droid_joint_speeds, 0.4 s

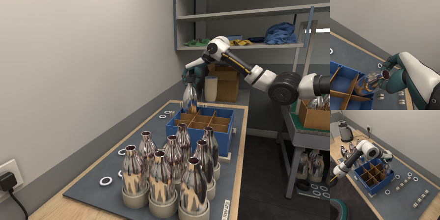R joints 62 41 58 19 -78 2, 584 -632 1173, 13 -8 -99, 88 -46 15, 26, tips 15 27 124, 24 67 125, 7 69 125, -10 42 56, -22 42 51. Torso joints 405. Base. Camera 607 330 1409, 11 -93 -36, -99 -9 -5

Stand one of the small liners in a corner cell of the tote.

[-0.32, 0.02, 0.05, 0.10, 0.24, 0.10, 0.88, 0.000, 0.000, 0.000, 0.000, 0.000, 0.000, 0.000, 0.000, 0.000, 0.000, 0.000, 0.000, 0.000, 0.000, 0.000, 0.000, 0.000, 0.000, 0.000]
